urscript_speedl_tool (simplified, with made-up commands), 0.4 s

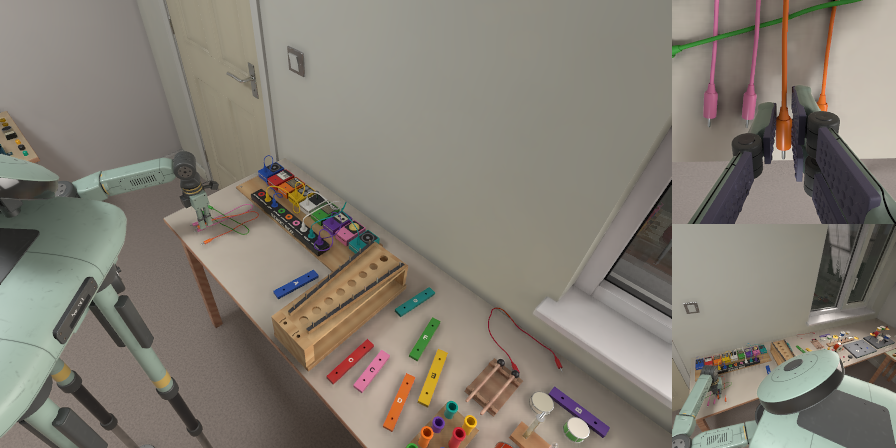R -475 1043 1087, 2 100 1, 65 0 -76, 11. Base. Camera 1108, -1 70 72, 100 1 0

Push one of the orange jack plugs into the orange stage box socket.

speedl(in_tool([0.058, 0.014, -0.268, -0.01, 0.49, 0.17]), a=5)
rq_move(241)
set_base([0.000, 0.000, 0.000])
